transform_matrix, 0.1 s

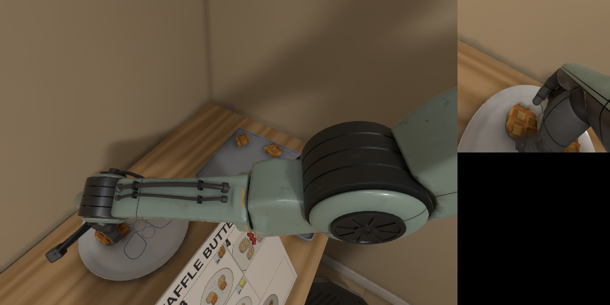R 580 512 50, -2 5 -100, 96 27 0, 41, tips 19 15 149, 20 97 150, 8 52 89, -13 49 80. Base. Camera 217 390 593, 57 -36 -74, -52 -85 2
matrix: -0.265 0.964 -0.016 0.580 0.963 0.265 0.049 0.512 0.052 -0.003 -0.999 0.050; gripper: 0.041; thumb: 0.019 0.015 0.149; index: 0.020 0.097 0.150; middle: 0.008 0.052 0.089; ring: -0.013 0.049 0.080
base: 0.000 0.000 0.000

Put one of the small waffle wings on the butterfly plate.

matrix: -0.277 0.961 -0.020 0.580 0.959 0.278 0.058 0.509 0.061 -0.003 -0.998 0.080; ring: -0.013 0.048 0.079
